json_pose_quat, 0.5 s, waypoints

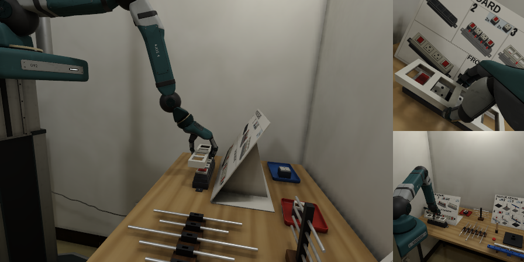R 574 292 859, -4 25 -97, 99 14 0, 52, tips 15 12 125, 20 79 125, 4 79 126. Base. Camera 800 -482 1115, -31 93 -21, 95 32 5
{"arm": {"position": [0.574, 0.292, 0.859], "rotation": [0.097, -0.649, -0.750, -0.083], "gripper": 0.052, "thumb": [0.015, 0.012, 0.125], "index": [0.020, 0.079, 0.125], "middle": [0.004, 0.079, 0.126]}, "base": [0.000, 0.000, 0.000]}

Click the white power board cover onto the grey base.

{"arm": {"position": [0.590, 0.298, 0.846], "rotation": [0.096, -0.649, -0.750, -0.086], "gripper": 0.037, "thumb": [0.017, 0.046, 0.117], "index": [0.020, 0.056, 0.121], "middle": [0.004, 0.066, 0.123]}}
